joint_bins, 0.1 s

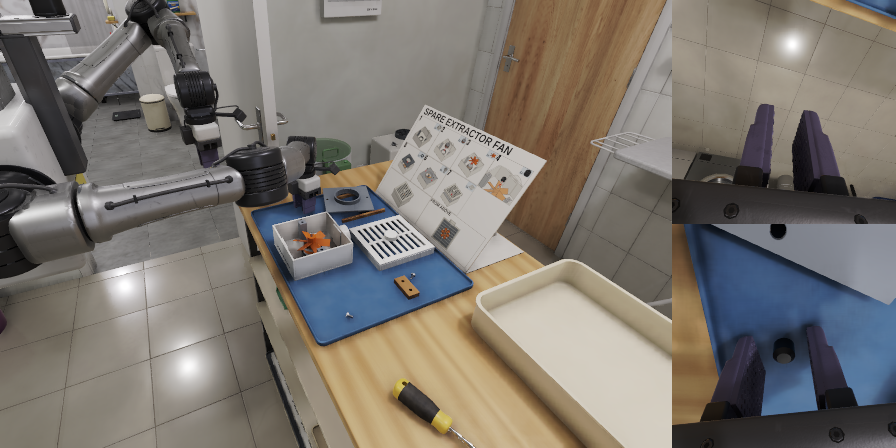R joints 90 0 -108 61 -81 74 -134, 595 56 23, -1 0 -100, 25 -97 0, 35. L joints 127 28 -114 128 114 -68 95, 361 80 200, 0 0 -100, 11 -99 0, 18. Torso joints 381. Base. Camera 282 -810 598, 36 74 -57, 90 -43 1

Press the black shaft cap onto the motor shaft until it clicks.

128 128 128 128 128 128 128 96 128 128 128 128 128 128 128 50 128 128 128 128
